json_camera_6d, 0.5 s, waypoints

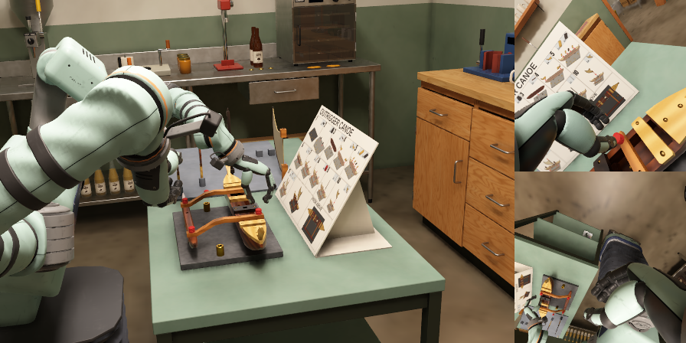R -112 1 773, 16 -18 97, -22 95 21, 20, tips 13 23 105, 20 56 106, 5 56 105. L 4 64 1350, 8 93 35, -98 14 -16, 19, tips 13 -24 105, 20 -55 105, 6 -55 105. Base. Camera 626, -5 -95 -32
{"right": {"position": [-0.112, 0.001, 0.773], "rotation": [0.962, 0.248, -0.115, -0.220, 0.952, 0.214], "gripper": 0.020, "thumb": [0.013, 0.023, 0.105], "index": [0.020, 0.056, 0.106], "middle": [0.005, 0.056, 0.105]}, "left": {"position": [0.004, 0.064, 1.350], "rotation": [0.199, 0.332, -0.922, -0.977, 0.141, -0.161], "gripper": 0.019, "thumb": [0.013, -0.024, 0.105], "index": [0.020, -0.055, 0.105], "middle": [0.006, -0.055, 0.105]}, "base": [0.000, 0.000, 0.000]}

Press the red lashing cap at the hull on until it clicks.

{"right": {"position": [-0.111, 0.001, 0.773], "rotation": [0.962, 0.249, -0.115, -0.221, 0.952, 0.213], "gripper": 0.020, "thumb": [0.012, 0.024, 0.104], "index": [0.020, 0.056, 0.105], "middle": [0.006, 0.056, 0.106]}, "left": {"position": [0.003, 0.057, 1.350], "rotation": [0.199, 0.319, -0.927, -0.978, 0.125, -0.167], "gripper": 0.027, "thumb": [0.013, -0.019, 0.105], "index": [0.020, -0.060, 0.105], "middle": [0.005, -0.059, 0.105]}, "base": [0.000, 0.000, 0.000]}
